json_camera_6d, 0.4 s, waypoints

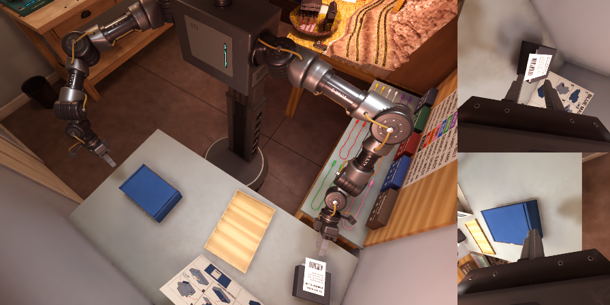R -519 51 1045, 34 71 62, -72 -23 65, 0. L 344 361 881, -17 96 24, -18 21 -96, 40. Base. Camera 1088, -3 -48 -88
{"right": {"position": [-0.519, 0.051, 1.045], "rotation": [-0.605, 0.668, -0.433, -0.722, -0.231, 0.652], "gripper": 0.000}, "left": {"position": [0.344, 0.361, 0.881], "rotation": [0.970, 0.204, -0.135, -0.179, 0.212, -0.961], "gripper": 0.040}, "base": [0.000, 0.000, 0.000]}

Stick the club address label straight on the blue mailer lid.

{"right": {"position": [-0.519, 0.052, 1.045], "rotation": [-0.605, 0.669, -0.432, -0.722, -0.231, 0.652], "gripper": 0.000}, "left": {"position": [0.340, 0.408, 0.903], "rotation": [0.967, 0.212, -0.139, -0.185, 0.212, -0.960], "gripper": 0.040}, "base": [0.000, 0.000, 0.000]}
